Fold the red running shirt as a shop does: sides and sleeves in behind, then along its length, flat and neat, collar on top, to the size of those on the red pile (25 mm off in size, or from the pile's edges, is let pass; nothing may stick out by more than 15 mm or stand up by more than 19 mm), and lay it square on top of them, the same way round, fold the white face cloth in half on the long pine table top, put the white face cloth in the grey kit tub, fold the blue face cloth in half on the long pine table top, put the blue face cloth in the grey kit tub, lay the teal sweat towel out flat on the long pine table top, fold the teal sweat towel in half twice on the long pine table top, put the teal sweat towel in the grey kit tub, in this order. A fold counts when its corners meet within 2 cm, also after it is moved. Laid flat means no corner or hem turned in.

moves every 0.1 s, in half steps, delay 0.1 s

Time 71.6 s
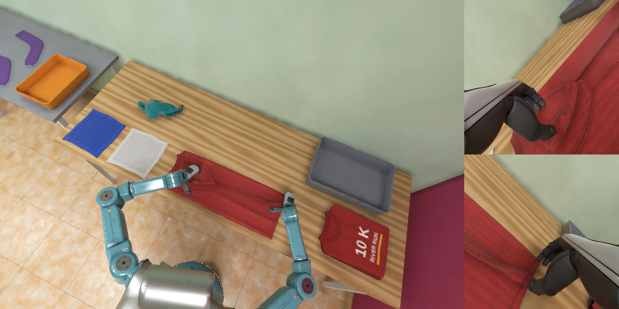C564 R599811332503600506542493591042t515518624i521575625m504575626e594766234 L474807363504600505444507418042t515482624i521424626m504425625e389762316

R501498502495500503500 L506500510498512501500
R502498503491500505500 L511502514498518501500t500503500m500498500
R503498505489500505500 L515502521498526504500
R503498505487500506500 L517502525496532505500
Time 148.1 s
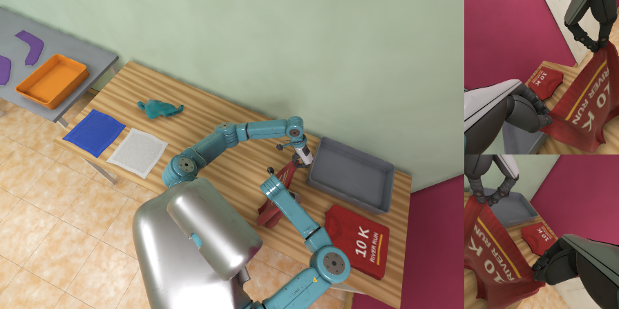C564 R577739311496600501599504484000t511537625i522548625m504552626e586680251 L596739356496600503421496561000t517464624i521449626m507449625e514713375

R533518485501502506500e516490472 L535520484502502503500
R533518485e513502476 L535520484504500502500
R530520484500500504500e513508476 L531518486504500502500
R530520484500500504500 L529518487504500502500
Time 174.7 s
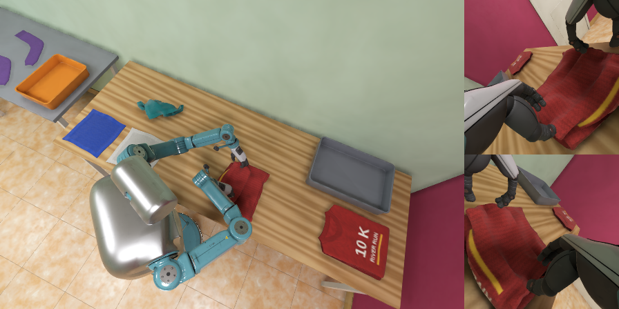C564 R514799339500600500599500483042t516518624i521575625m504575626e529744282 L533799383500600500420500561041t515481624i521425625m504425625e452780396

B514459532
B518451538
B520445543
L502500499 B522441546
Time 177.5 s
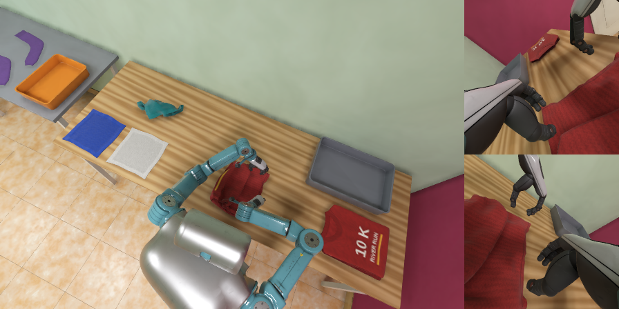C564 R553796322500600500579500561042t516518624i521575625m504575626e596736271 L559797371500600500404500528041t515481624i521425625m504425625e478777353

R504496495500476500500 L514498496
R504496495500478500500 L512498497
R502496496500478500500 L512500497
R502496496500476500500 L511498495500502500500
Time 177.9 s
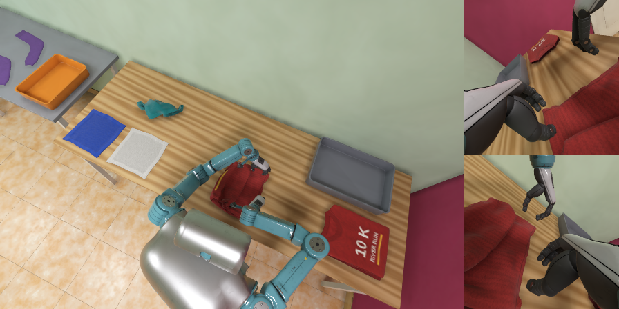C564 R554795321501600500568500574042t516518624i521575625m504575626e600734267 L562797370500600500404500529041t515481624i521425625m504425625e481776353

R501498495500476500500 L511498495
R501498495501476502500 L511498495
R502498496499476503500 L510500497499502498500
R502498496498476501500e515486479 L510500497
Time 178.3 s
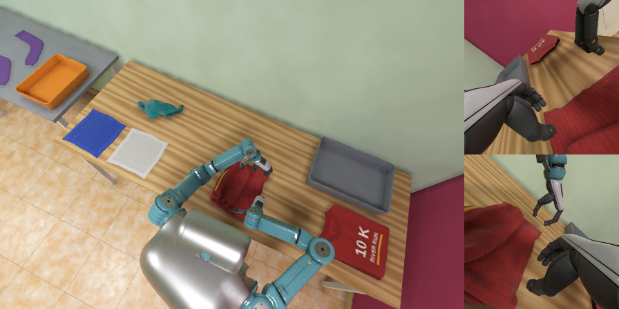C564 R554794320500600500554500584042t516518624i521575625m504575626e604732262 L564797369500600500404500530041t515481624i521425625m504425625e483775353

R501500495500476500500 L508500498500502500500
R500500496500476500500 L508500498
R501498497500476500500 L508498498
R501498497500478500500 L508498498500502500500
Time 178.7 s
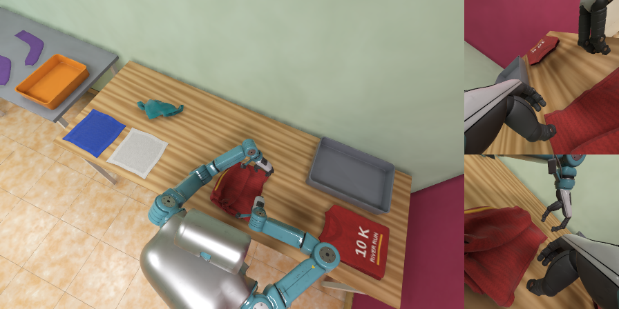C564 R555794319500600500536500593042t516518624i521575625m504575626e607731258 L566797369500600500405500531041t515481624i521425625m504425625e484774352

R501500497500478500500 L506500499
R501500497500476500500 L505500497
R498500497500476500500 L505500497500502500500e499494505
R498500497500476500500 L505500497e496492509
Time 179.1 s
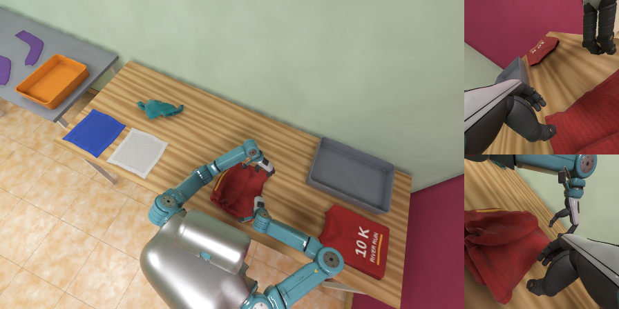C564 R555794318500600500520500598042t516518624i521575625m504575626e609730254 L568796368500600500405500532041t515481624i521425625m504425625e486774352

R499500498500474500500 Le495492508
R499500498501474502500 L503500498500502500500
R498500497501474502500 L503500498
R498502497500474500500e506488487 L505502497500502500500
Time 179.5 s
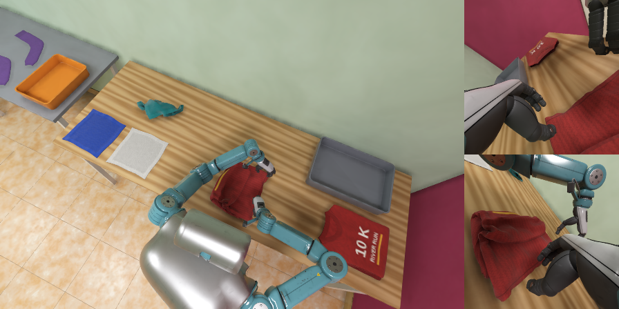C564 R554794318500600500501500600042t516518624i521575625m504575626e611728250 L569796368500600500406500533041t515481624i521425625m504425625e485772354

R499504498500474500500
R499504498500474500500 L503502498500502500500
R498504497500474500500 L503502498
R496502498500474500500 L503504498500502500500
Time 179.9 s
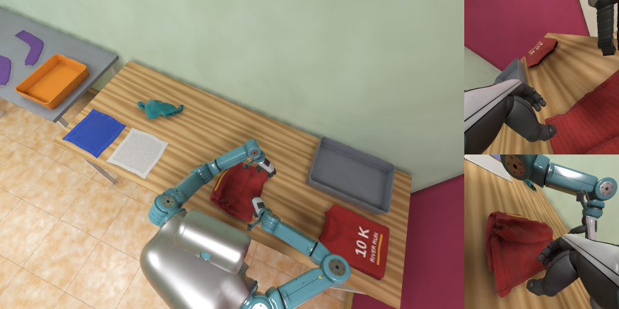C564 R554795317500600500484500599042t516518624i521575625m504575626e612726247 L569797367500600500406500534041t515481624i521425625m504425625e486772353

R497504499500474500500 L502504499500502500500
R497504499500474500500 L502504499500502500500
R496506498500474500500 L503504498500502500500
R496506498500476500500e496480505 L503504498500502500500
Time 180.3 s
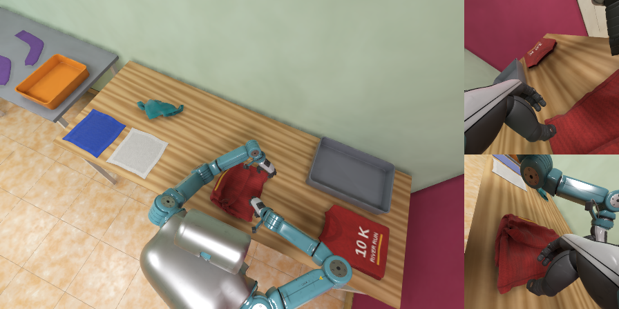C564 R553796317500600501463500593042t516518624i521575625m504575626e612725246 L570798367500600500407500536041t515481624i521425625m504425625e487772353

R496506498498476501500 L503504498500502500500
R496506498498474501500 L502504499500502500500
R496506498500474500500 L502506499500502500500
R496508498500474500500 L502506499499502498500
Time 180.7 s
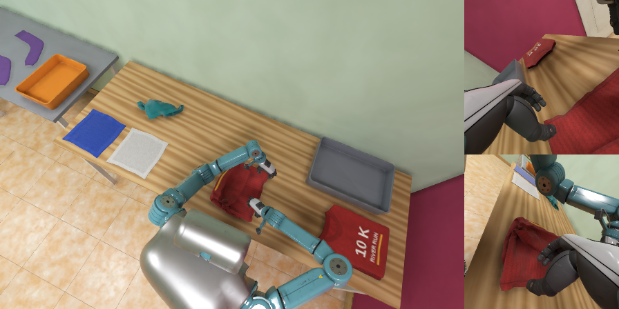C564 R553797316500600500449500586042t516518624i521575625m504575626e611721247 L570798367500600500407500537041t515481624i521425625m504425625e487771353

R497508499500474500500 L503506498499502498500
R496508500500474500500 L502506499500502500500
R495508499500474500500 L502506499
R495508499500476500500 L502506499500502500500
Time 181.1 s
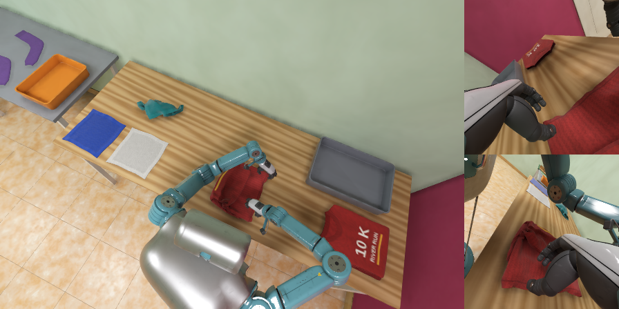C564 R552798316500600500434500575042t516518624i521575625m504575626e610719249 L571800366500600499408500538041t515481624i521425625m504425625e487772352

R495508499500478500500 L502506499
R496508498500478500500 L502504499500502500500
R496508498500478500500 L500504500
R496508500500476500500 L500506500500502500500
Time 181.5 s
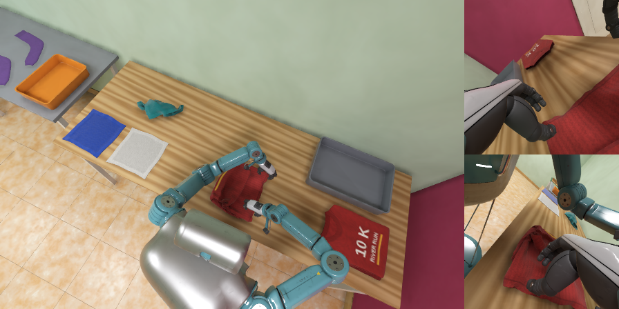C564 R551800316500600500421500561042t516518624i521575625m504575626e611723250 L571801366500600499408500540041t515481624i521425625m504425625e488772352

R493510500500474500500 L500508500500504500500
R493510500500476500500 L500508500
R495508499500480500500
R497504499500488500500 L500504500
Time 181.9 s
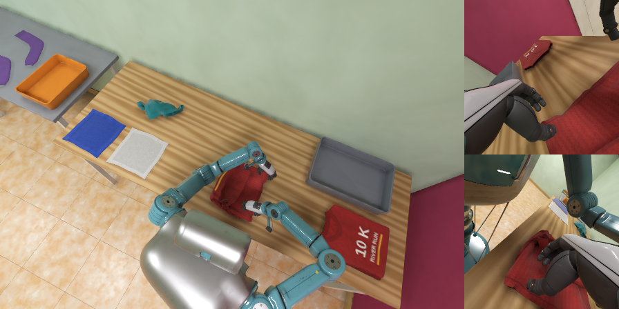C564 R549802316500600500411500546042t516518624i521575625m504575626e610729252 L571802366500600499409500541041t515481624i521425625m504425625e488772352

R498502501500494500500
R500502500500496500500
R500502500e498494504
Re498492504
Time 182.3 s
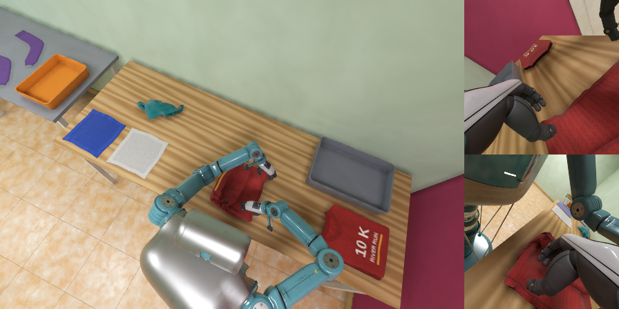C564 R549803316500600500409500542042t516518624i521575625m504575626e610731252 L571803366500600499409500541041t515481624i521425625m504425625e488772352

hold
hold
R500502500m500499500 L501504502m500499500
R501506502t500508499i500496499m500497499 L502506503t500493499i500505499m500502500
R499512503t500502500i500498500m500497500 L503512510t500499500i500502500m500501500
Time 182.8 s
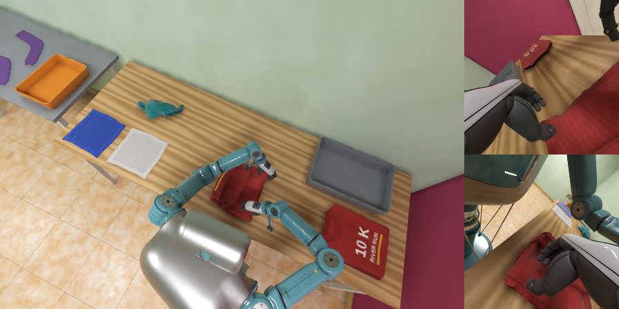C564 R549803316500600500409500542042t516518624i521575625m504575626e610730253 L571803366500600499409500541041t515481624i521425625m504425625e488772352

R500518504t500505500i500497500m500498500 L504518514t500495500i500503500
R500524504t501513498i500491499m500495499 L506524517t501486497i499509498m500505499
R500526507t500501500i500499500m500499500 L506526517t500499500i500501500m500500501
R500528504t499496500m500501500 L505526516t500504501m500501501
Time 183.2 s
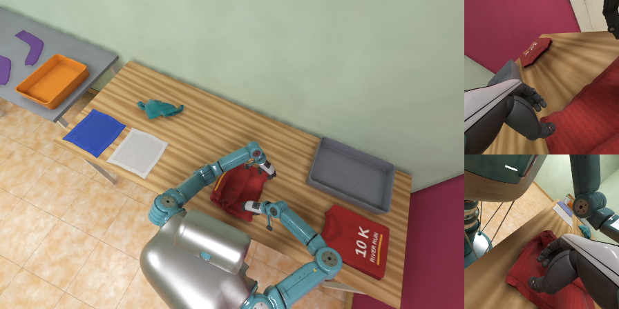C564 R549806316500600500409500542030t516525624i521570625m504571625e609733254 L572807369500600499409500541030t516474623i521430625m504427625e489771352

R499528503t499493501 L503526510t499508502
R501526502 L503524505
R501524502 L501524502
R500524500 L500524500
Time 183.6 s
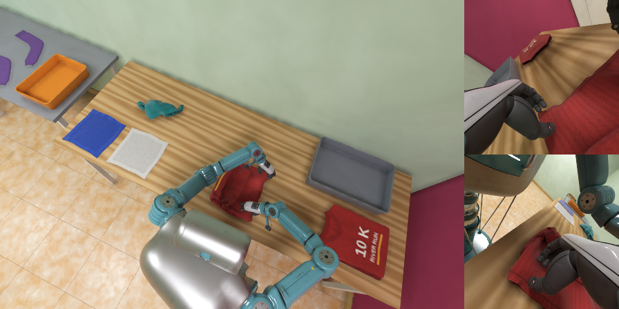C564 R549812317500600500409500542034t515522624i521571625m504572625e608737255 L573812371500600499409500541034t515478624i521429625m504428625e491771351

R500524500 L500524500
R500522500 L500524500
R500520500 L500522500
R499518498 L500520500
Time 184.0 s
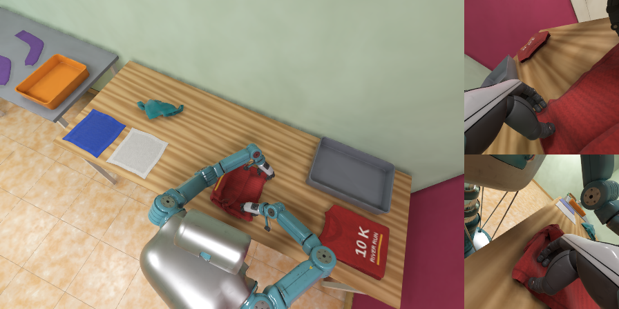C564 R549817317500600500409500542035t515522624i521571625m504572625e607740255 L573817371500600499409500541035t515478624i521429625m504428625e491772350

R500516500 L500516500
R501512502e497500507 L500512500
R502510499i500501501 L498510501
R502510499m500501501 L498510501
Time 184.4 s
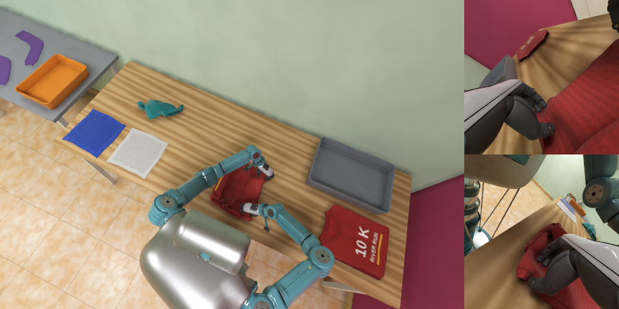C564 R549819317499600500409499542034t515522624i521571625m504571625e607742256 L573819371500600500409500541034t515478624i521429625m504428625e491772349

Ri500502501 Lt500501500
Ri500503501
Lm500499500
Ri501504501m500502501
Rt500501500i501501501m500501501 Lm500501500
Rt500505500i500496500m500496500 Lt500496500i500504500m500505500
Ri500495500
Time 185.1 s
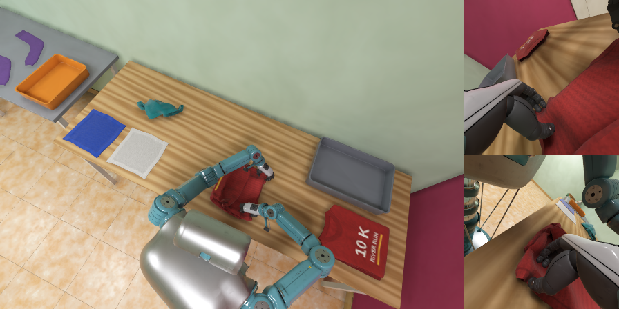C564 R549819317499600501409499542033t515522624i521570625m504571625e607741255 L573820371500600500409500541035t515478624i521429625m504428625e491772349

Rt500504500i500495500m500496500 Li500504500m500505500
R504510500t500504500i500495500m500496500 Lt500496500i500504500m500505500
Rt500504500i500495500m500496501 Lt500496500i500504500m500505500
Rt500504500i500494500m500496501 Lt500495500i500504500m500505500
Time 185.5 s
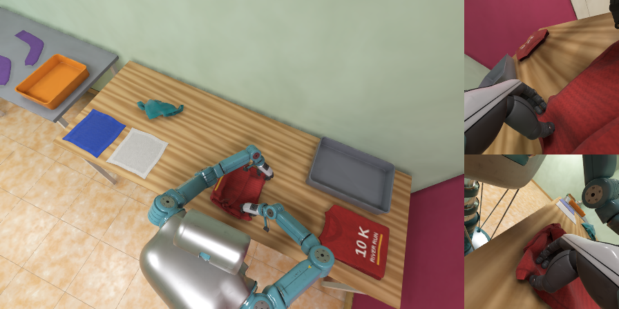C564 R548819318499600501409499542024t515527624i521566626m504566625e607741256 L573819371500600500409500541028t515476624i521433625m504434625e491772349

Rt500504500i500499500m500495500 Lt500499500i500504500m500505500
Rt500504500m500494500 Li500505500m500505500
Rt500504500m500495500 Li500505500m500506500
Rt500505500m500495500 Lt500499500i500505500m500506500
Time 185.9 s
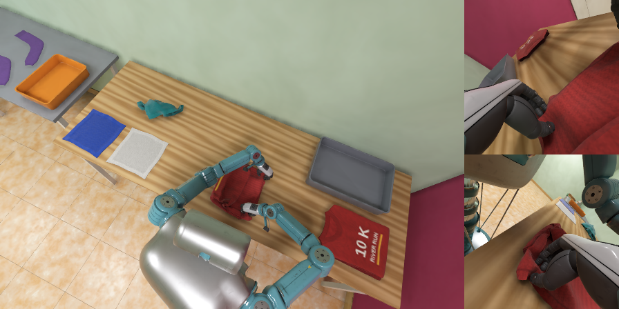C564 R548819318499600501409499542016t515531624i521564626m504561625e607741256 L573819371500600500409500541022t515476625i521438625m504440626e491772349

Rt500505500m500494500 Lt500499500i500505500m500506500
Rt500505500m500494500 Li500506500m500507499
Rt500506500m500494500 L498510501i500506500m500507499
Rt500506500m500493499 Li500507500m500507499
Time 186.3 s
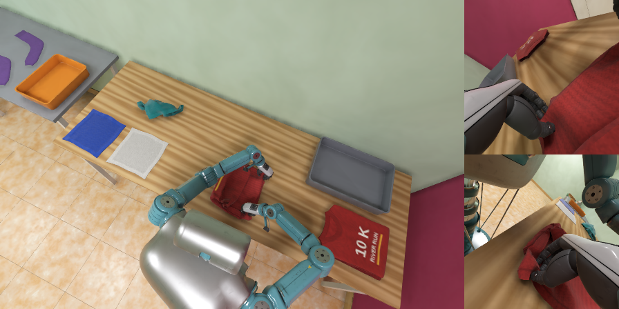C564 R548819318499600501409499542011t515534625i521565626m504556626e607741256 L573819371500600500409500541019t515477625i521442626m504445626e491772349

Rt500507499m500497498 Li500508499m500507499
Rt500509499 Lt500495499i500507498m500504498
Rt501511496i500495498m501493497 Lt501483497i499510496m501506497
Rt502521492i499488496m501489496 Lt502472492i498514493m501509495
